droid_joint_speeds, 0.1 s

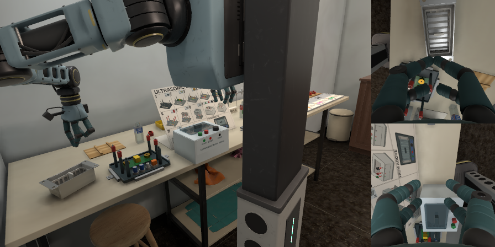R joints 59 103 -83 138 77 -70 -131, 285 -361 201, 0 0 -100, -98 20 0, 40, tips 18 -28 131, 19 29 131, -19 28 131, -19 -28 131. L joints 71 53 -88 98 76 -79 -130, 474 245 163, -1 1 -100, 100 6 0, 0, tips 19 7 131, 19 -6 129, -19 -13 106, -19 13 106. Torso joints 824. Base. Camera -298 525 453, 65 -69 -32, -74 -67 -7

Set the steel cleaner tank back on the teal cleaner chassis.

[0.00, 0.00, 0.00, 0.00, 0.00, 0.00, 0.00, 0.64, 0.000, 0.000, 0.000, 0.000, 0.000, 0.000, 0.000, 0.000, 0.000, 0.000, 0.000, 0.000, -0.03, 0.15, 0.10, -0.23, 0.16, 0.06, -0.29, 1.00, 0.000, 0.000, 0.000, 0.000, 0.000, 0.000, 0.000, 0.000, 0.000, 0.000, 0.000, 0.000, 0.000, 0.000, 0.000, 0.00]
